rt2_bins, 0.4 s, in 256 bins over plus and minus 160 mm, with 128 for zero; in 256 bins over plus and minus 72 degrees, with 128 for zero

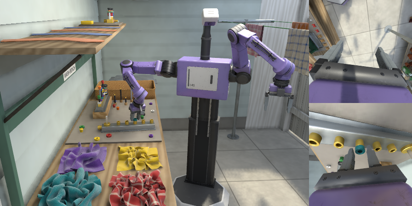R 307 -398 87, -26 -31 -91, 76 -64 0, 36. L 404 425 291, 0 0 -100, 0 100 0, 94. Base. Camera 1739 249 749, -89 -32 -33, -33 94 0

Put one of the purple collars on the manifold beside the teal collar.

0 136 142 151 130 126 119 157 128 128 128 128 128 128 0 128 128 128
